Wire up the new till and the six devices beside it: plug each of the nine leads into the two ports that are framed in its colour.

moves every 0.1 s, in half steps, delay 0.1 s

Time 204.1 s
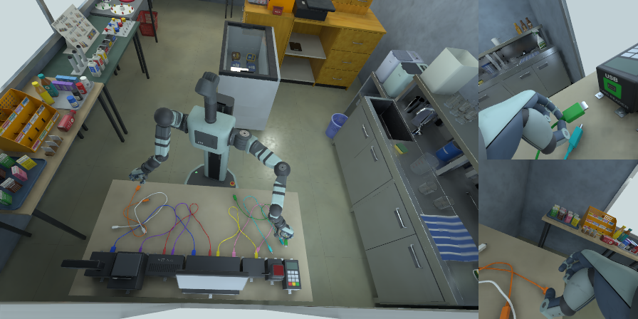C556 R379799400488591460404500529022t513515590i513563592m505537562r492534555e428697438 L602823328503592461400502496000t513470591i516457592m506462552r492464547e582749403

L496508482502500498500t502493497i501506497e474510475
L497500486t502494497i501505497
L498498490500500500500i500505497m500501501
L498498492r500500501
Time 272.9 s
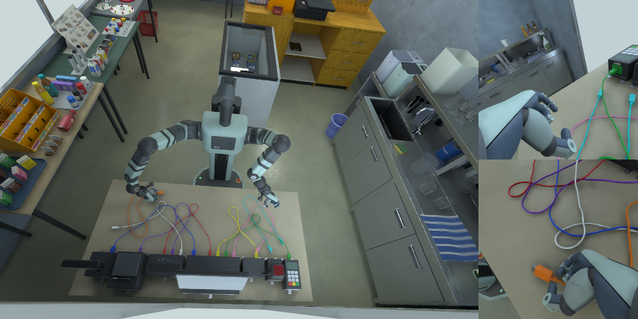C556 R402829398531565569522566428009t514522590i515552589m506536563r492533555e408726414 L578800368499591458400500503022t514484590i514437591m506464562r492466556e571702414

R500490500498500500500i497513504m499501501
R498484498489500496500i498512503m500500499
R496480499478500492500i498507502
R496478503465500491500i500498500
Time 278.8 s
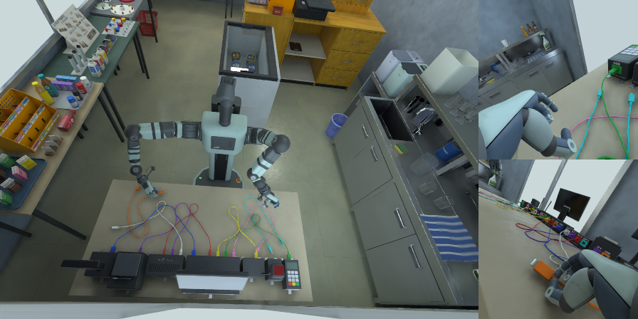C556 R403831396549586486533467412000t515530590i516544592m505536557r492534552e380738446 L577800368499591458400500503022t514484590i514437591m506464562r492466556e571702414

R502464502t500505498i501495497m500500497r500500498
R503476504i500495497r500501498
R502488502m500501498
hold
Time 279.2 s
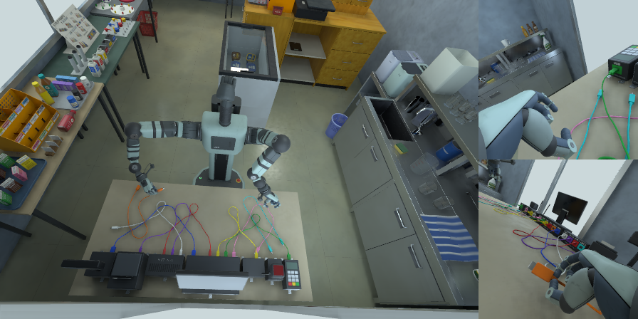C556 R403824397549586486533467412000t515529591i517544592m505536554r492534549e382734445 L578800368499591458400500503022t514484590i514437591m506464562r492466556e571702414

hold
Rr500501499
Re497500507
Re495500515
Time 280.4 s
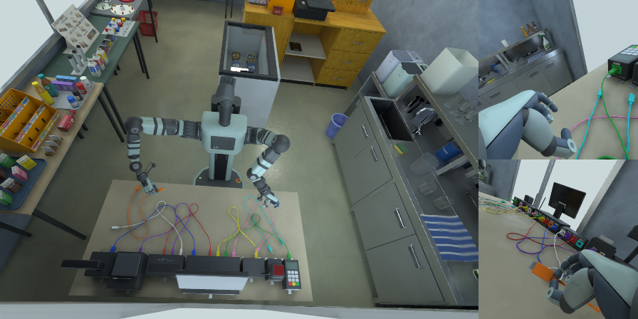C556 R407815393545589495522483404000t515530591i517544592m505537553r492535548e391715442 L577800368499591458400500503022t514484590i514437591m506464562r492466556e571702414

R554450464525546501500t501508496i501493495r500501499
R559470459514552499500t501509496i502492495
R562486456507556496500t501510495i502491495
R566496456503560495500i501490494
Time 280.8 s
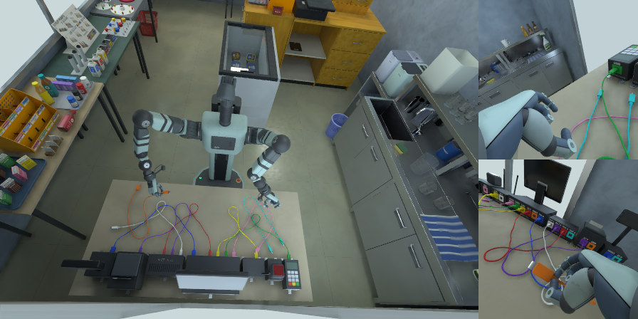C556 R418806386544590495491499400000t515530591i516544592m505537553r492536547e403703439 L578800368499591458400500503022t514484590i514437591m506464562r492466556e571702414

R563498458500558498500t501511494i502490494e591480436
R556498464498552498500e618480431
R555498468498548498500t501510495i501491495m500501499e644484437
R551498469500544498500t501507497i501494497e650492453
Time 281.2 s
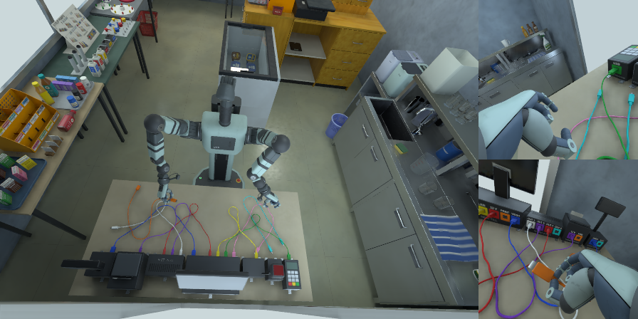C556 R431806376540589478451500413000t514530591i516543592m505537553r492536547e423698426 L577800368499591458400500503022t514484590i514437591m506464562r492466556e571702414

R549498469500542498500t501506497i501495497e643502468
R547498470498544498500e629512481
R550498465498548498500m500499501e618522488
R557498460498554498500e594528489
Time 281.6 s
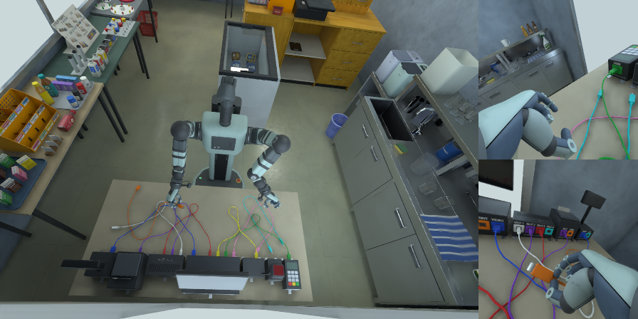C556 R443806367530588464423500437000t514530591i517544592m505538552r492536547e460699419 L578800368499591458400500503022t514484590i514437591m506464562r492466556e571702414

R562498454496560499500t501507496i500493496e561534481
R564498452496562501500t501508496e537544470
R561498457496558501500t501509495i500492495e523550465
R553498462498550498500t501510494i499491494m500500499e521554463
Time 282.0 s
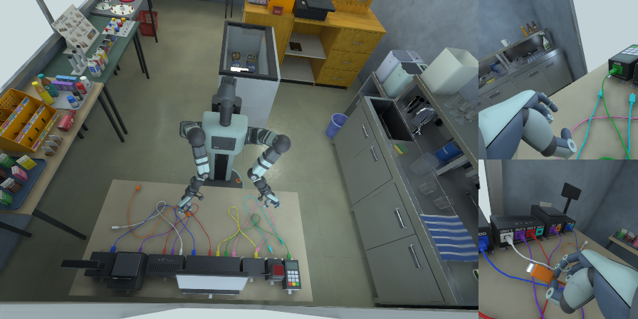C556 R457806356511587453403500476000t514530591i519543592m505537553r492536547e470708414 L578800368499591458400500503022t514484590i514437591m506464562r492466556e571702414

R537498474498538498500t502511494i500490493e517546472
R523498485498526500500t502510495i501491494e514536481
R511498494500512500500
Rt502507496i501494496
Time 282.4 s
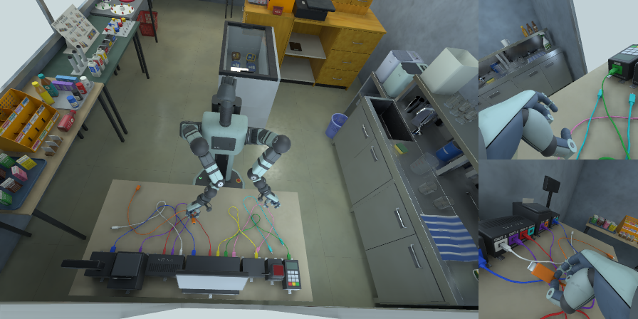C556 R465806351499587450400500502000t513530591i517543592m505537552r492536547e473715410 L578800368499591458400500503022t514484590i514437591m506464562r492466556e571702414

Rt502506497i500495497
Rm500500501
hold
hold
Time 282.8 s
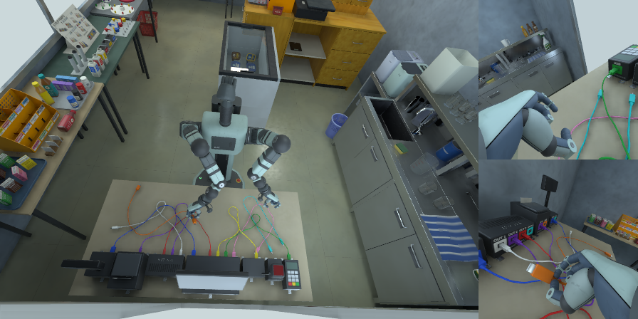C556 R465806351499587450400500502000t514530591i517543592m505537553r492536547e473715410 L578800368499591458400500503022t514484590i514437591m506464562r492466556e571702414

hold
R496500501
R494500501
hold
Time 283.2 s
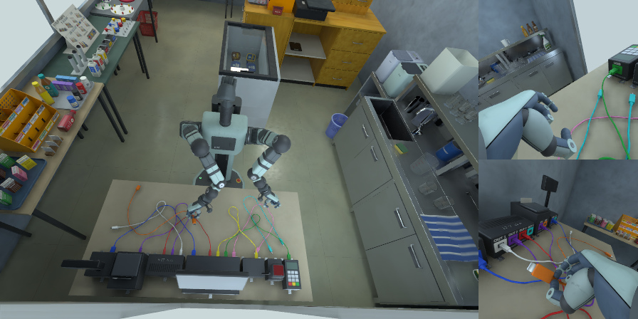C556 R465806351499587450400500502000t514530591i517543592m505537553r492536547e472715410 L578800368499591458400500503022t514484590i514437591m506464562r492466556e571702414

hold
hold
Re493508493
Re481512486
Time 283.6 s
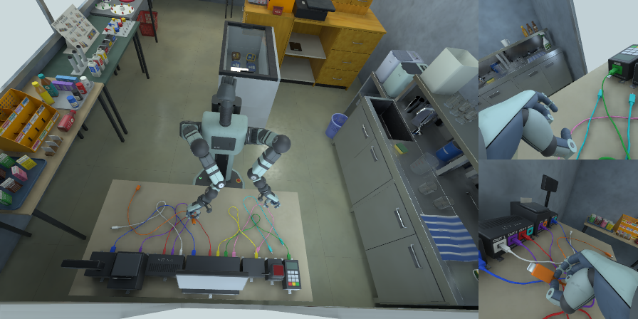C556 R465806351499587450400500502000t514530591i517543592m505537553r492536547e472715409 L578800368499591458400500503022t514484590i514437591m506464562r492466556e571702414

Re476516483
hold
hold
hold
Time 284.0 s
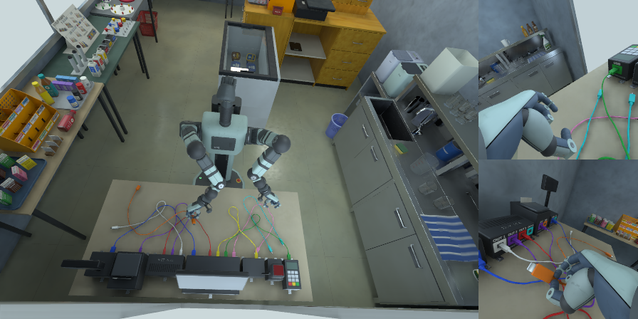C556 R464806351499587450400500502000t514530591i517543592m505537553r492536547e468717407 L578800368499591458400500503022t514484590i514437591m506464562r492466556e571702414

B501501500
B507508500
B518519500
R505500497500502500500 B527529500
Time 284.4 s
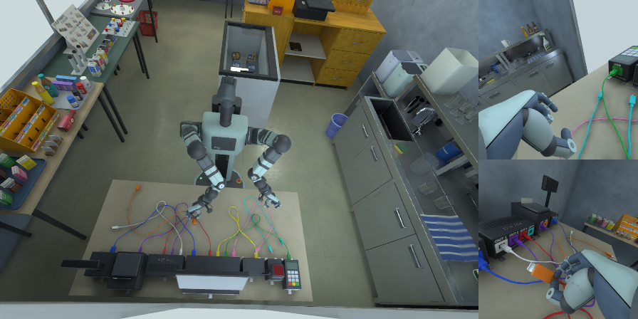C556 R467805348500586450400501502000t514530591i517543592m505537553r492536547e472717403 L580799366499590457400501503022t514484590i514437591m506464562r492466556e574702410

B531534500
B529532500
B522524500
R490494512 B511512500
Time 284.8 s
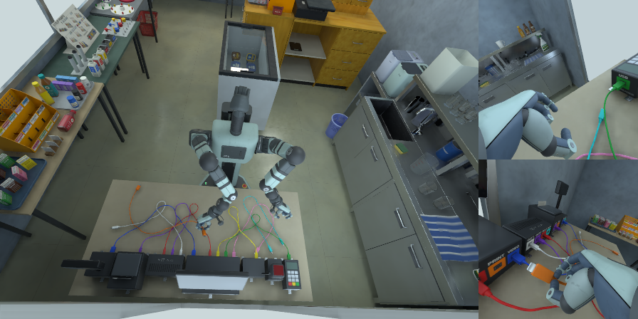C556 R482806334499587451400500503000t514530591i517543592m505537553r492536547e483717393 L595801351498591458400500503022t514484590i514437591m506464562r492466556e585702400

hold
hold
hold
hold
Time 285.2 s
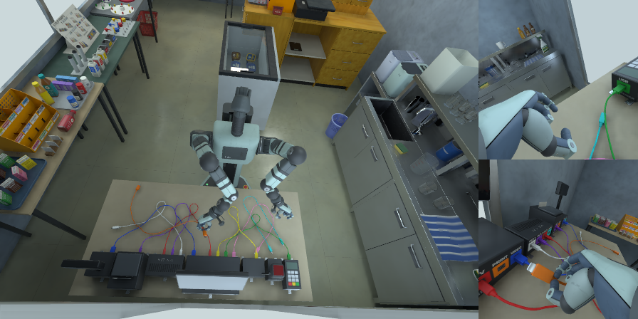C556 R481805335499586450400501503000t514530591i517543592m505537553r492536547e485716390 L594799352499590457400501503022t514484590i514437591m506464562r492466556e588702397

hold
hold
hold
hold
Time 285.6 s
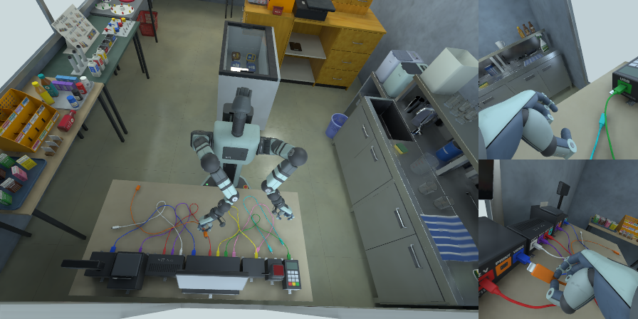C556 R482806334499587450400500503000t514530591i517543592m505537553r492536547e486717390 L596800351499591458400500503022t514484590i514437591m506464562r492466556e588702397

hold
hold
R500506498501502496500
R497512496504504489500
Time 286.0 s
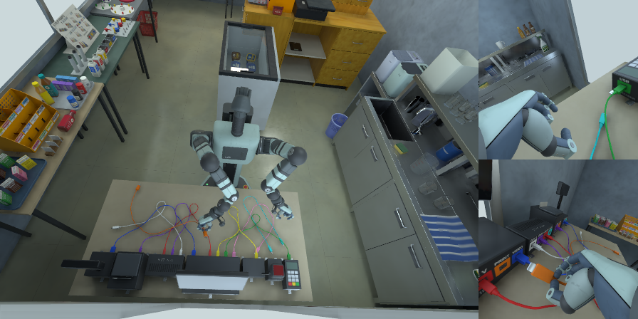C556 R482806334500587450400502503000t514530591i517543592m505537553r492536547e485717390 L595800351499591458400500503022t514484590i514437591m506464562r492466556e588702397

R494522493506504478500
R494532489508506470500
R491542486511510463500
R492546483512510459500
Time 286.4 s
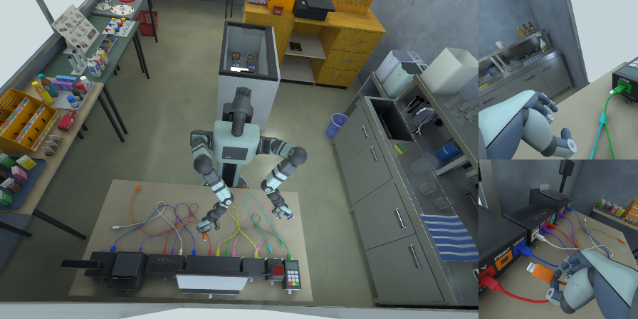C556 R481814331516588456403523510000t514530591i517543592m505537553r492536547e474719386 L595800351499591458400500503022t514484590i514437591m506464562r492466556e588702397

R494544483511510463500
R494536483508508468500
R495526485505506476500
R497516484503504487500
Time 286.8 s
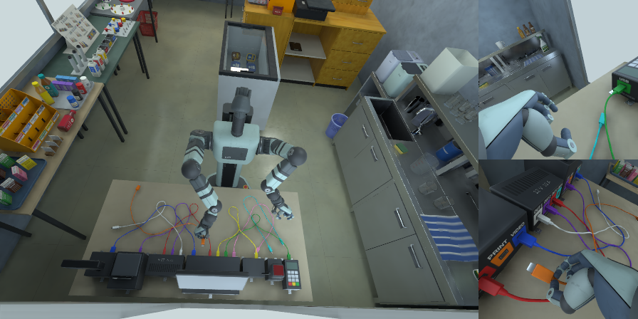C556 R481821327534585460411543517000t514530591i517543592m505537553r492536547e465724384 L595800351499591458400500503022t514484590i514437591m506464562r492466556e588702397

R499510486
R499502486500500498500
R500500490
R498498492
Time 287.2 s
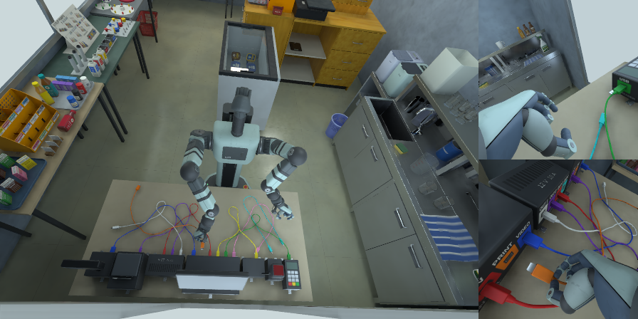C556 R481823323537584461413546519000t514530591i517543592m505537553r492536547e463727382 L595800351499591458400500503022t514484590i514437591m506464562r492466556e588702397

R499498496
R500498498
hold
hold
